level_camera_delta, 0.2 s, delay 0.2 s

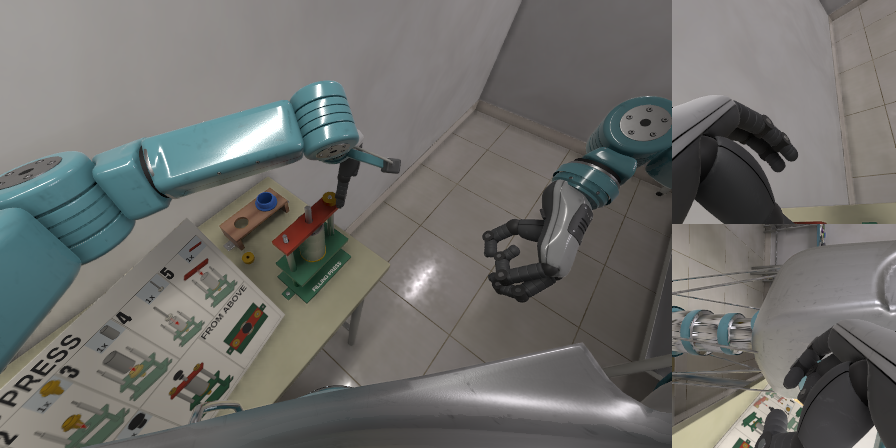R 207 371 184, -66 75 7, -17 -5 -98, 13, tips 17 27 106, 17 67 108, 6 43 74. L 21 403 380, 0 100 -1, -19 -1 -98, 67, tips 12 9 123, 24 -73 126, 7 -74 125. Base. Camera 623, 0 82 57, 100 0 0

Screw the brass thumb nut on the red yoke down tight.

R499499499500500500501t499500500i500500500m500500500 L475507469501500500472t504471502i500499500m500500500 B500500500
